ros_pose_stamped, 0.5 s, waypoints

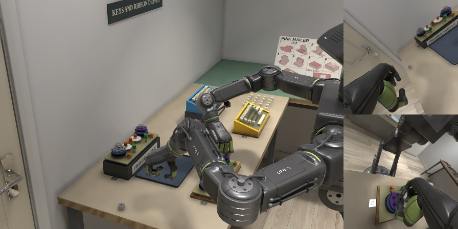R 436 -152 892, -1 -1 -100, -84 55 0, 9, tips 17 29 106, 18 63 108, 6 43 68, -10 40 61, -21 40 55. L 517 255 999, 0 -1 -100, -100 -2 0, 11, tips 17 -28 106, 18 -66 108, 6 -43 74, -10 -40 66, -21 -39 59. Base. Camera 66 1184 1687, 37 -83 -41, -91 -41 0
right_pose: {position: {x: 0.4363, y: -0.1525, z: 0.8916}, orientation: {x: 0.476, y: -0.879, z: 0.002, w: 0.004}}
right_gripper: {position: 0.0094}
right_thumb: {thumb_x: 0.0168, thumb_y: 0.0291, thumb_z: 0.1064}
right_index: {index_x: 0.0180, index_y: 0.0635, index_z: 0.1077}
right_middle: {middle_x: 0.0063, middle_y: 0.0434, middle_z: 0.0684}
right_ring: {ring_x: -0.0098, ring_y: 0.0403, ring_z: 0.0609}
right_little: {little_x: -0.0208, little_y: 0.0404, little_z: 0.0551}
left_pose: {position: {x: 0.5169, y: 0.2555, z: 0.9992}, orientation: {x: 0.713, y: -0.701, z: 0.001, w: 0.004}}
left_gripper: {position: 0.0114}
left_thumb: {thumb_x: 0.0173, thumb_y: -0.0283, thumb_z: 0.1062}
left_index: {index_x: 0.0178, index_y: -0.0660, index_z: 0.1079}
left_middle: {middle_x: 0.0062, middle_y: -0.0434, middle_z: 0.0740}
left_ring: {ring_x: -0.0097, ring_y: -0.0402, ring_z: 0.0663}
left_little: {little_x: -0.0213, little_y: -0.0386, little_z: 0.0592}
base: {forward: 0.0000, left: 0.0000, turn_left: 0.000}

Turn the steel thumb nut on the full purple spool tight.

right_pose: {position: {x: 0.4371, y: -0.1558, z: 0.8901}, orientation: {x: -0.021, y: -1.000, z: 0.004, w: 0.001}}
right_gripper: {position: 0.0000}
right_thumb: {thumb_x: 0.0189, thumb_y: 0.0481, thumb_z: 0.0969}
right_index: {index_x: 0.0217, index_y: 0.0440, index_z: 0.0960}
right_middle: {middle_x: 0.0063, middle_y: 0.0445, middle_z: 0.0630}
right_ring: {ring_x: -0.0097, ring_y: 0.0414, ring_z: 0.0573}
right_little: {little_x: -0.0212, little_y: 0.0415, little_z: 0.0516}
left_pose: {position: {x: 0.5165, y: 0.2554, z: 1.0002}, orientation: {x: 0.713, y: -0.701, z: 0.001, w: 0.003}}
left_gripper: {position: 0.0116}
left_thumb: {thumb_x: 0.0173, thumb_y: -0.0275, thumb_z: 0.1066}
left_index: {index_x: 0.0178, index_y: -0.0658, index_z: 0.1079}
left_middle: {middle_x: 0.0062, middle_y: -0.0436, middle_z: 0.0739}
left_ring: {ring_x: -0.0098, ring_y: -0.0402, ring_z: 0.0664}
left_little: {little_x: -0.0208, little_y: -0.0389, little_z: 0.0587}
